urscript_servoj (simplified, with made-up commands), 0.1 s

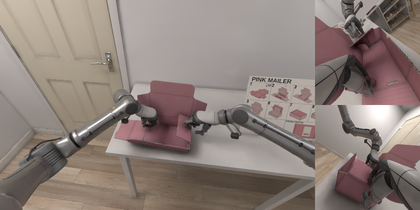R joints 41 50 -49 106 95 -43 -39, 594 -94 77, 8 34 -94, 16 92 35, 16, tips 16 26 122, 19 68 116, 7 47 80, -11 43 72. L joints 35 33 -36 100 63 -69 -33, 632 115 32, 13 2 -99, -21 98 -1, 0, tips 18 -41 122, 21 -55 121, 7 -49 63, -11 -47 60. Torso joints 789. Base. Camera 128 8 645, 74 10 -67, 13 -99 0
right: servoj([0.7178, 0.8728, -0.8607, 1.8523, 1.6543, -0.7421, -0.6773])
right: rq_move(217)
right: set_thumb([0.016, 0.026, 0.122])
right: set_index([0.019, 0.068, 0.116])
right: set_middle([0.007, 0.047, 0.080])
right: set_ring([-0.011, 0.043, 0.072])
left: servoj([0.6128, 0.5800, -0.6292, 1.7472, 1.0908, -1.2111, -0.5794])
left: rq_move(255)
left: set_thumb([0.018, -0.041, 0.122])
left: set_index([0.021, -0.055, 0.121])
left: set_middle([0.007, -0.049, 0.063])
left: set_ring([-0.011, -0.047, 0.060])
set_torso([0.789])
set_base([0.000, 0.000, 0.0000])

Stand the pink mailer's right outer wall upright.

right: servoj([0.7615, 0.8453, -0.9522, 1.8182, 1.5550, -0.7538, -0.5937])
right: rq_move(233)
right: set_thumb([0.016, 0.036, 0.120])
right: set_index([0.019, 0.066, 0.121])
right: set_middle([0.007, 0.047, 0.077])
right: set_ring([-0.011, 0.044, 0.069])
left: servoj([0.6101, 0.5723, -0.6322, 1.7189, 1.1123, -1.2079, -0.5953])
left: set_thumb([0.020, -0.063, 0.112])
left: set_index([0.024, -0.040, 0.111])
left: set_middle([0.007, -0.049, 0.068])
set_torso([0.786])
set_base([0.000, 0.000, 0.0004])
